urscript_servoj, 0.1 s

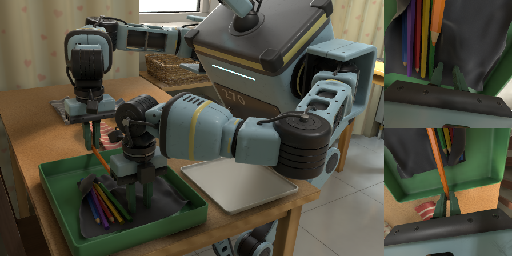R joints 132 23 -96 88 97 -88 -19, 561 -97 71, 0 -1 -100, 99 -12 0, 9. L joints 119 28 -87 91 85 -91 -34, 557 125 17, 0 0 -100, -99 12 0, 24. Torso joints 278. Base. Camera 919 730 506, -58 -71 -40, -78 62 5
servoj([2.3100, 0.4087, -1.6781, 1.5340, 1.6863, -1.5336, -0.3322]) # right
rq_move(233) # right
servoj([2.0787, 0.4967, -1.5120, 1.5947, 1.4807, -1.5861, -0.6002]) # left
rq_move(199) # left
set_torso([0.278])
set_base([0.000, 0.000, 0.0000])

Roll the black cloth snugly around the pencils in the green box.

servoj([2.3015, 0.3989, -1.6686, 1.5282, 1.6832, -1.5185, -0.3268]) # right
rq_move(238) # right
servoj([2.0738, 0.4953, -1.5161, 1.5905, 1.4798, -1.5851, -0.6021]) # left
set_base([0.000, 0.000, -0.0001])
